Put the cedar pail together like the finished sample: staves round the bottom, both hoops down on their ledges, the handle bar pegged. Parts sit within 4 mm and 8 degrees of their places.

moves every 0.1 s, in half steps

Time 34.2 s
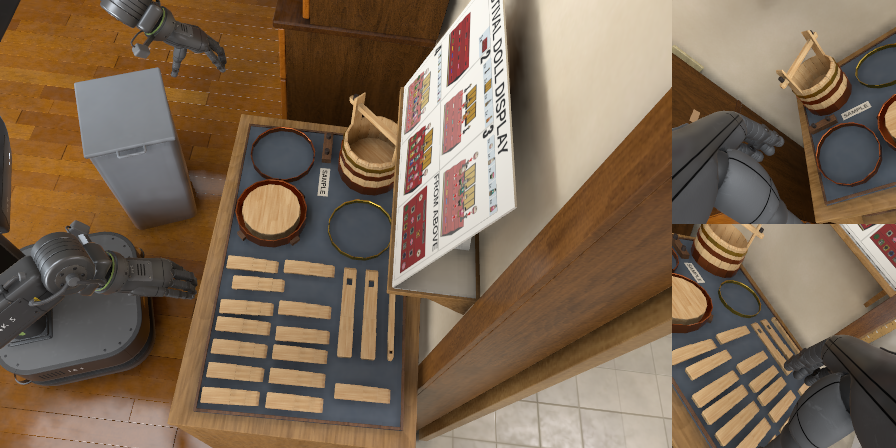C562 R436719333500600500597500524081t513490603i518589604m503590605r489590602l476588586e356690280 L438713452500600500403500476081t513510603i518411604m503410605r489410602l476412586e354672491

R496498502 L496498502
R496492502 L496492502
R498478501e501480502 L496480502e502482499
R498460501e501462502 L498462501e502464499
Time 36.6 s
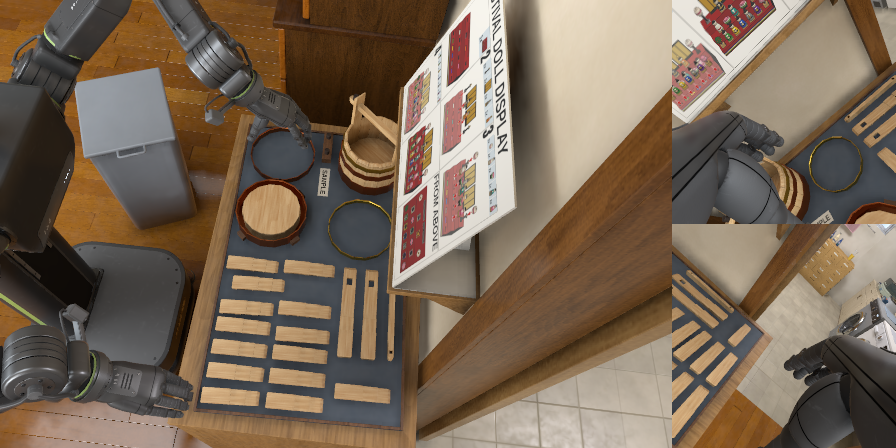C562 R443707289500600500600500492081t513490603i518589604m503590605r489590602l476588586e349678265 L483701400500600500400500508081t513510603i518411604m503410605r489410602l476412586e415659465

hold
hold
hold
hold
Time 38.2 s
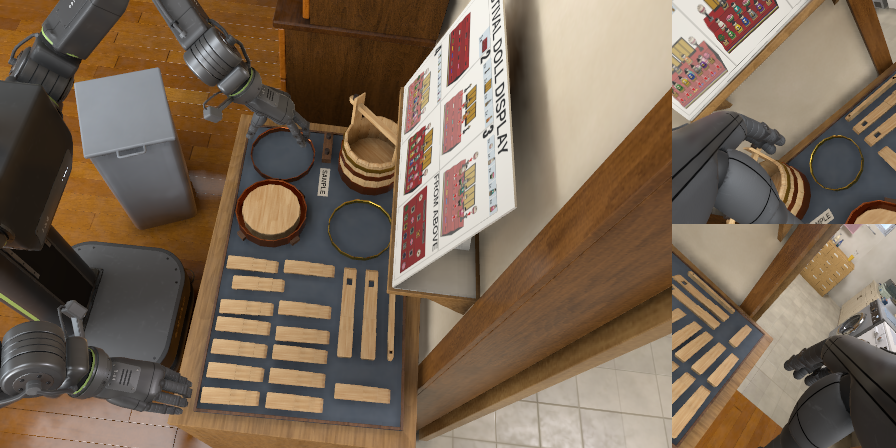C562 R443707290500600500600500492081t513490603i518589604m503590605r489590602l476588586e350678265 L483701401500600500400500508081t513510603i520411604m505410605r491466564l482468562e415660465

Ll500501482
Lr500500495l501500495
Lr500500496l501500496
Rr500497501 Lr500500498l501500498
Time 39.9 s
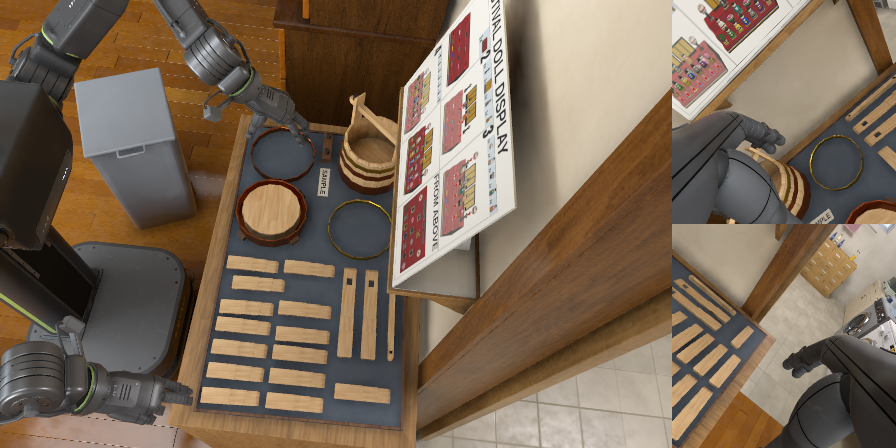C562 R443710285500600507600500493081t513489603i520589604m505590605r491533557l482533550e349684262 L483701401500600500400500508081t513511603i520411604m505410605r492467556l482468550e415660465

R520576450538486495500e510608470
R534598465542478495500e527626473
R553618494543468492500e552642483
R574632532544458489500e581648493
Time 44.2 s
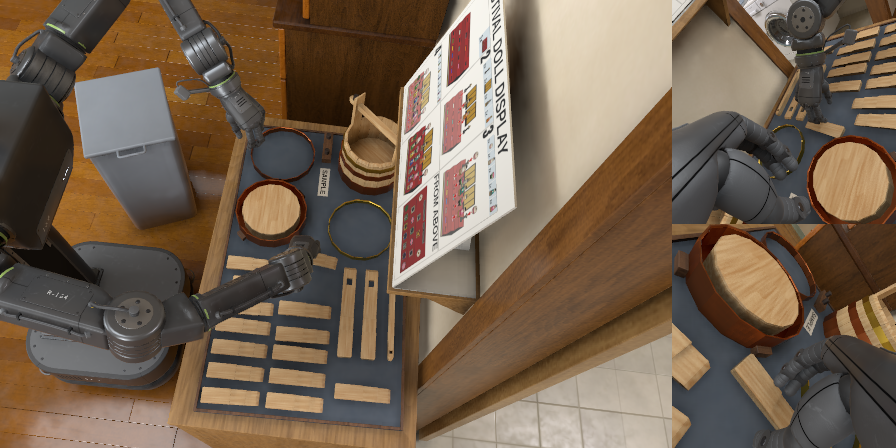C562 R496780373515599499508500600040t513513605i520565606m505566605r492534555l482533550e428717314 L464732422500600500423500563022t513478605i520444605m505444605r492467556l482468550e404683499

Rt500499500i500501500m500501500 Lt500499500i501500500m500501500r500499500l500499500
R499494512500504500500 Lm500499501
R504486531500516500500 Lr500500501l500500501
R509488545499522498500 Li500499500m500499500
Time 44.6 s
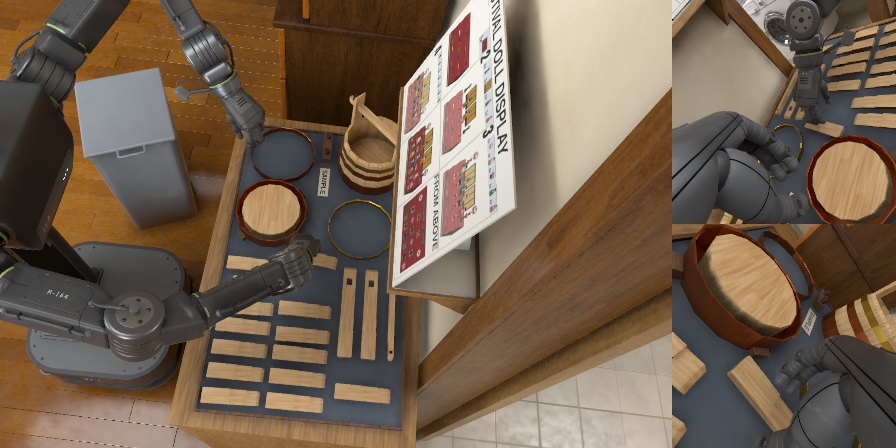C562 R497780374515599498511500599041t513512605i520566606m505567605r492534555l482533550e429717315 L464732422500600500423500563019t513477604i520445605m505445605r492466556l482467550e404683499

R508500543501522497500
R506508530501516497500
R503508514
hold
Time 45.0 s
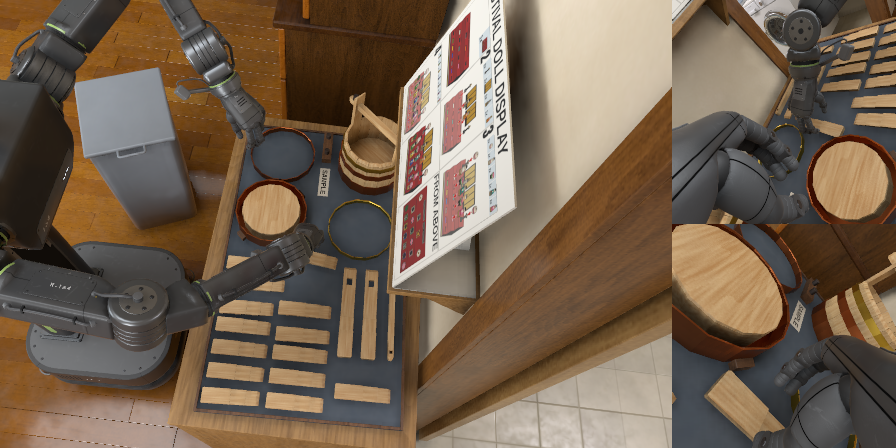C562 R498780380516599497521500598041t513512605i520566606m505567605r492534555l482533550e429716319 L464732422500600500423500563020t513477604i520445605m505444605r492466556l482467550e404683499

hold
hold
R496510497
R496522497501500502500
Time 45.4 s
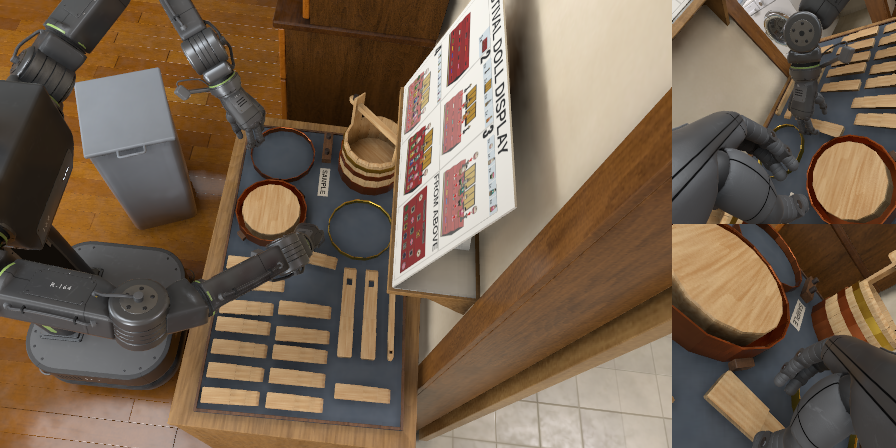C562 R498781380516599497521500598041t513512605i520566606m505567605r492534555l482533550e429716319 L464732422500600500423500563020t513477604i520445605m505444605r492466556l482467550e404683499

R496530497
R497534499499502503500
R497534499
R497532499
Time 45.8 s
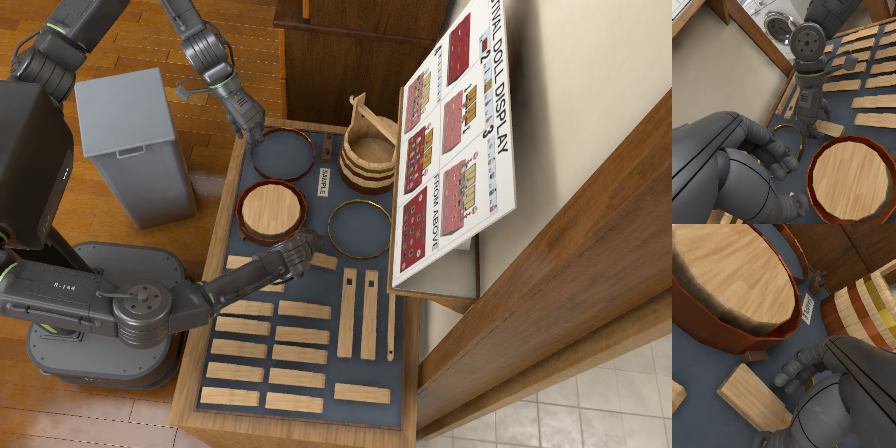C562 R498787380514599496522500598041t513512605i520566606m505567605r492534555l482533550e429720321 L464732422500600500423500563020t513477604i520445605m505444605r492466556l482467550e404683499

R497522499
hold
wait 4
R496500497
R496502497
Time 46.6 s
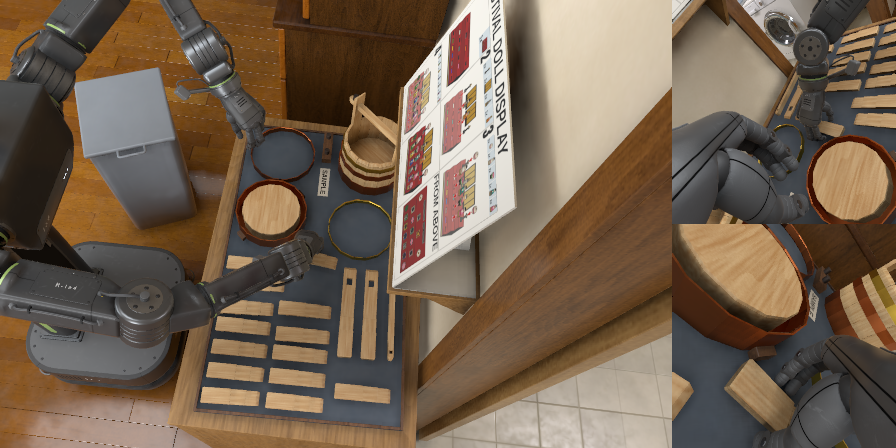C562 R498789380515599496522501598042t513512605i520566606m505567605r492534555l482533550e429722322 L464732422500600500423500563020t513477604i520445605m505444605r492466556l482467550e404683499

R499504498
R499506498
hold
hold
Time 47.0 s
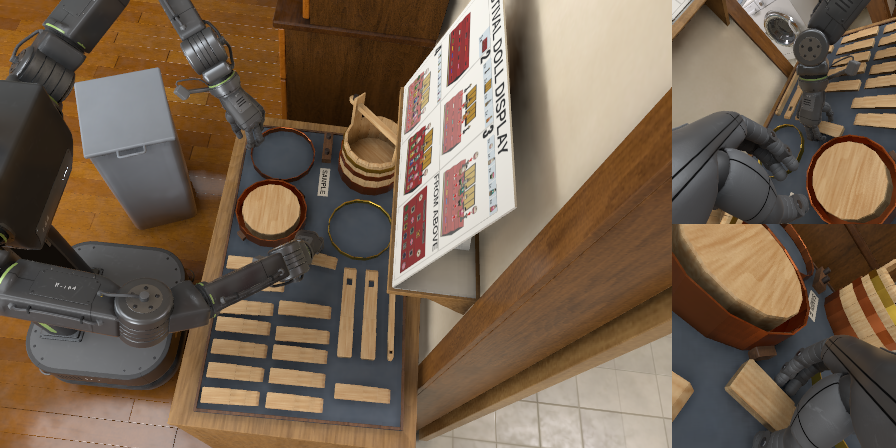C562 R498789380515599497522500598041t513512605i520566605m505567605r492534555l482533550e429723322 L464732422500600500423500563020t513477604i520445605m505444605r492466556l482467550e404683499

hold
R498504496499500498500t500506500i500494500m500495500 L511500481496492509500
R498502496t500511500i500489500m500489500 L521502467493484517500
Rt500504500i500498500m500499500 L530502454489478523500
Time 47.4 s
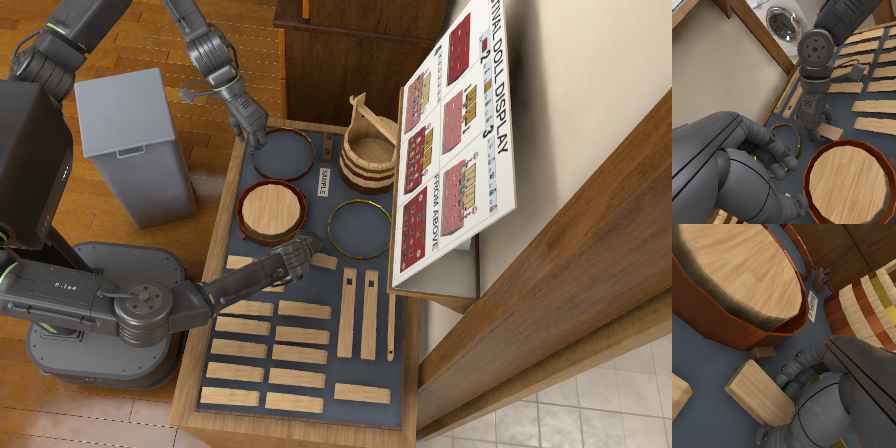C562 R498789381515599497522500598031t513519605i520564606m505560605r492534555l482533550e429723322 L466732419494600497420497559020t513477604i520445605m505444605r492466556l482467550e406682496

Rt501508498i500493499m500497499r500500498l500500498 L533502450490476525500
Rt501511497i499490498m500495498l501500498 L533500450488476526500
Rt501511497r500500497l501500498 L533500450488474526500
Rt500508498m500493498l501501498 L533500450488474526500
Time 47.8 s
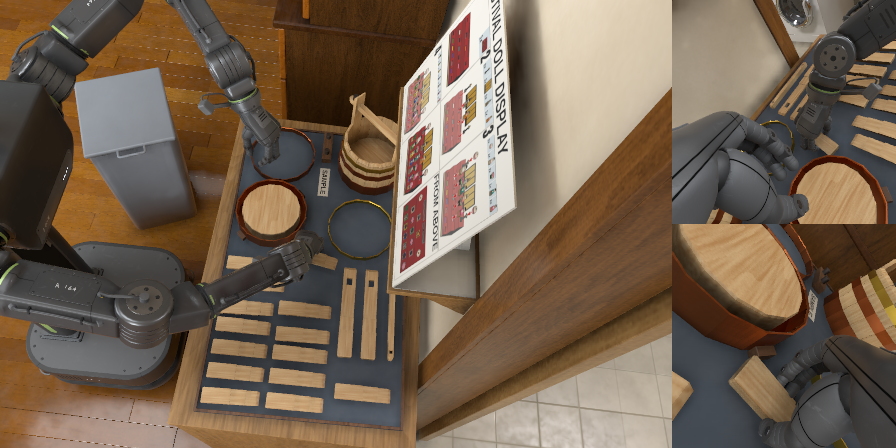C562 R498789381515599497522500598027t513522604i520562605m506561605r492533553l482533548e429723321 L471732411480597489413488548020t513477604i520445605m505444605r492466556l482467550e414680488

R498498496r500500498 L533502450488474526500e542492445
R496482496498498496500r500500498l500500498 L533502450487476524500
R491462496496494493500r500500498l500500498 L533502450489476523500
R480444492491488482500i500496500m499495499r500500498 L531502451490476525500
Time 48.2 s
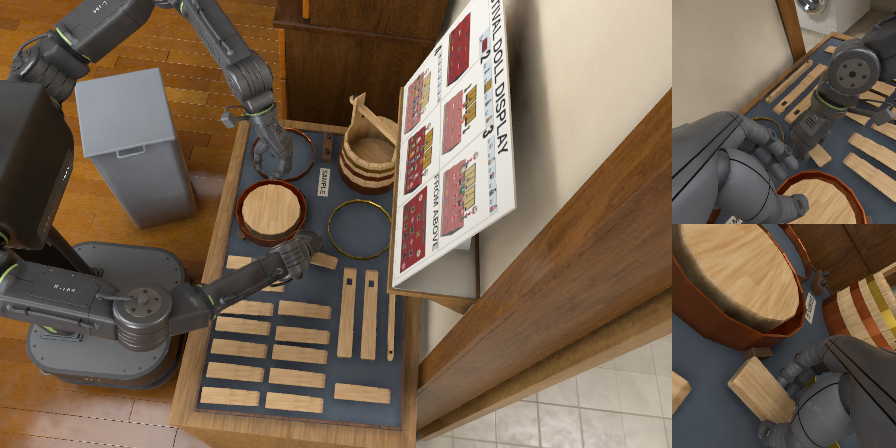C562 R498786380518598496520500598027t513521604i520560605m506560605r492533550l482533545e429721320 L477733402468593480410477537020t513477604i520445605m505444605r492466556l482467550e421679479

R469436487485482474500t500507499i500498500m499497500r500500498l500500498 L530502452488476526500
R455434482479474463500r500501498l500501498e487412442 L530502454488474526500e526512462
R446436478477468453500t500508498i500496499m500495498e481400445 L532502453487474524500e535516445
R441438476474464448500t500509498i500495499m500494498r500501499 L532502453488474526500e533516441
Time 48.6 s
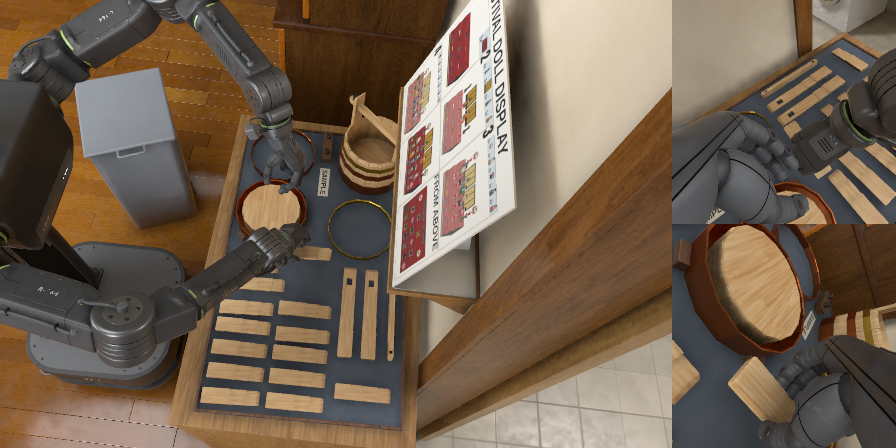C562 R492776377540591489507509599027t513521604i520560605m505560605r492534548l482534543e427707311 L482733394458585468410465525020t513477604i520445605m505444605r492466556l482467550e427681471

R437440473474462448500t500510498r500501499l500501499e469398455 L531504451488476526500
R437440471472462449500t500511497e464422451 L531504451488476526500
R437440471471460447500i499495499r500501499e462450443 L530504454489476523500
R439440472471462447500m500494498 L524508454491476522500
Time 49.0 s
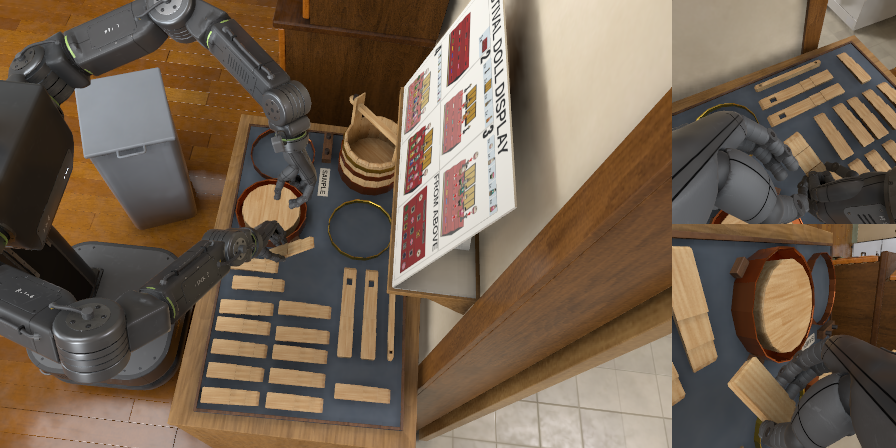C562 R483765372568572488490525596026t512521604i520560605m505560605r492535547l482535543e422692302 L488733386451576457413453516020t513477604i520445605m505444605r492466556l482467550e432684461

R441440471472462445500 L516512456492480520500
R442440473472462445500 L502522459494486514500
R446440473474464448500 L489528465495490507500
R462456481481474462500 L486522476
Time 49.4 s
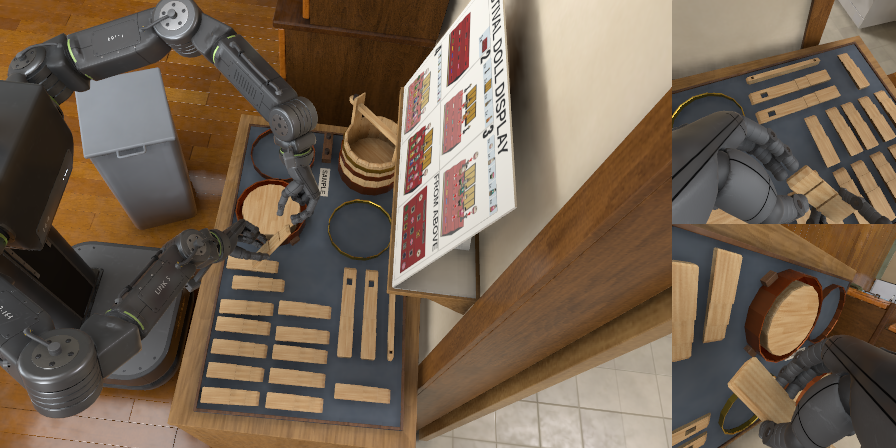C562 R475755367588547495481544588026t512521604i520560605m505560605r492535547l482535542e414691290 L488737379449570450416446511020t513477604i520445605m505444605r492466556l482467550e435687455

L490512489498498501500
Rt501509499m500495499r499501500
Rt501507499i500497500m500496499
L498500501
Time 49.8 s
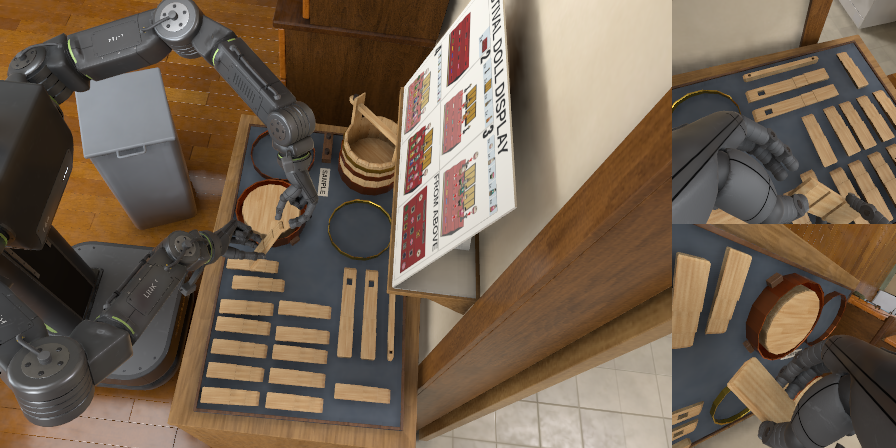C562 R474753367591542498480547586027t513521604i520560606m505560605r491536547l482535542e412691287 L488738378449570450416446511020t513477604i520445605m505444605r492466556l482467550e435688455

hold
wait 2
L496496502
hold
hold
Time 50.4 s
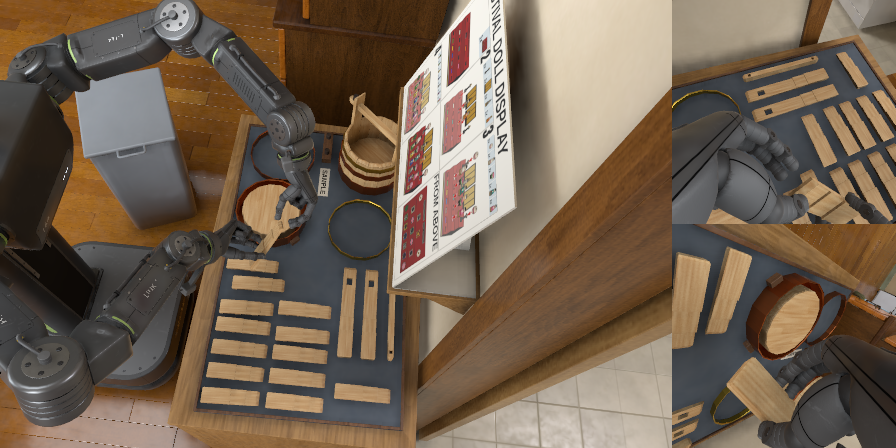C562 R474753367591542498480547586027t513521604i520560606m505560605r491536547l482535542e412691287 L487738378449570450416446511020t513477604i520445605m505444605r492466556l482467550e435688455

L496498500
hold
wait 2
L491508496502500499500
L486516489504502498500
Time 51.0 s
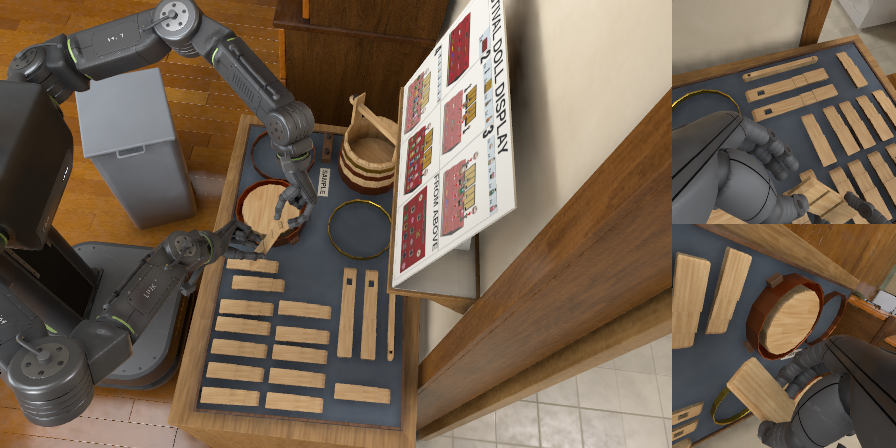C562 R474753367591542498480547586027t513521604i520560606m505560605r491536547l482535542e412691287 L487738378449570450416446510020t513477604i520445605m505444605r492466556l482467550e435687455

L481522485504504498500
L482522482504504498500t500497500i500503500m500503500
L487516487t500495500i500505500m500505500
L489510492t500495500m500505500
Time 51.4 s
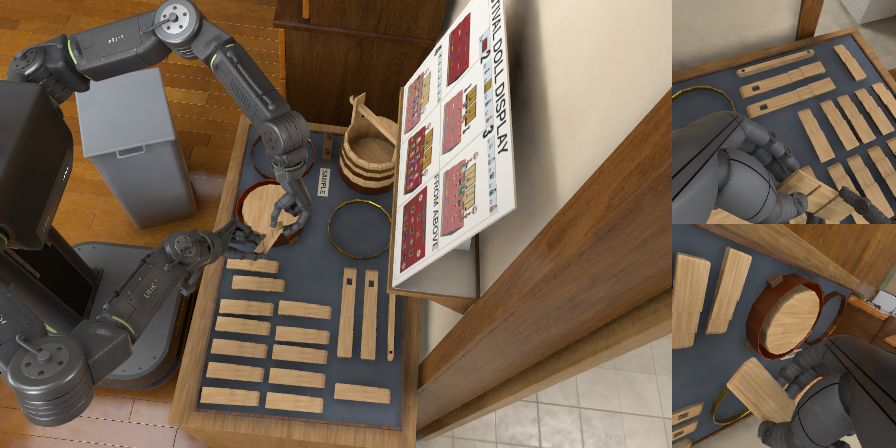C562 R474753367591542498480547586027t513521604i520560606m505560605r491536547l482535542e412691287 L485742375448571452416447511015t513475605i520447605m505447605r492466556l482467550e435688454

Lt500495500i500505500m500505500
Lt500496500i500505500m500505500
Lt500496500i500505500m500505500
Lt500495500i499506500m500505500
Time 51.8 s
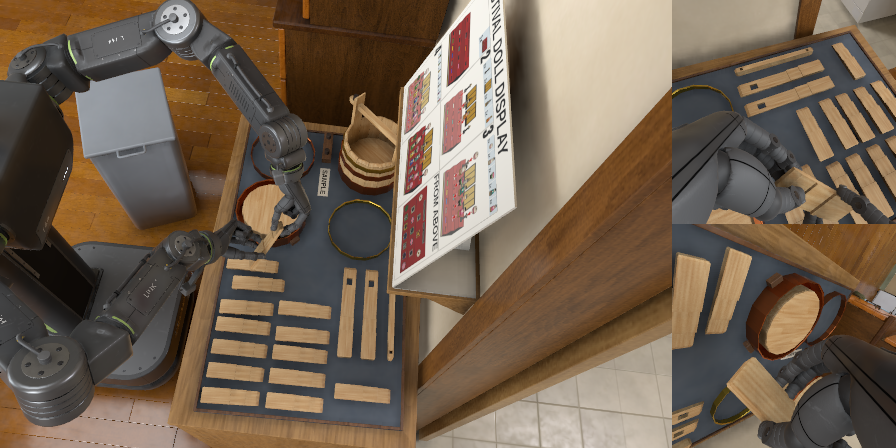C562 R474753367591542498480547586027t513521604i520560606m505560605r491536547l482535542e412691287 L484742375449571453416447511005t513470605i521453606m505453606r492466556l482467550e435688454

Lt500498500i499503500m500501500
Rt500506499i500497499m500497499 Lt500494497i499502498m500502498r500500499l500500499
Rt500502500i500499500m500499500 Lt501488495i499504497m499504497r500500497l500500498
Rt500499500i500501500m500501500 Lt501486495i499505498m499505497l501500498
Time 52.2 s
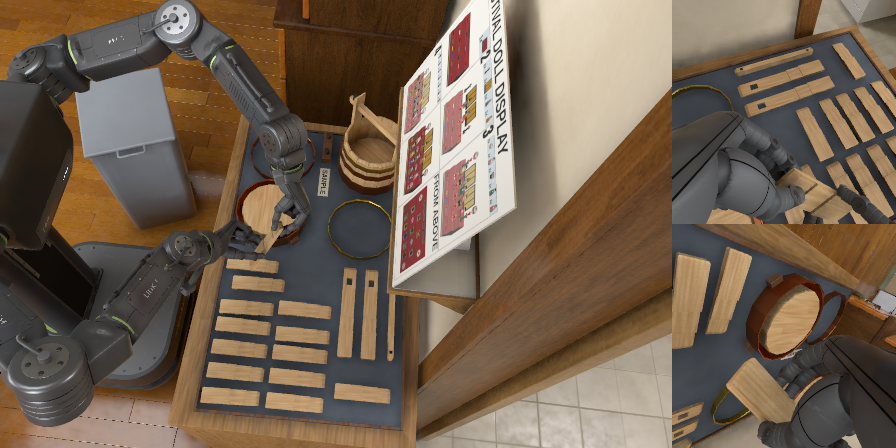C562 R474753367591542498480547586028t513520604i520560606m505560605r491536547l482535542e412691287 L484742375448571453416447511003t513469604i520453605m505453605r492466555l482467549e435688454

Rt500499500i500502500 Lt501488496i499506498r500500497l501500498
Rt500498500i500502500m500502500 Lm500506497l501499498
Rt500498500i500503500m500503500 Lr500500498
Rt500494500i500506500m500506500r500499501l500500501 Lr500500498l500500498
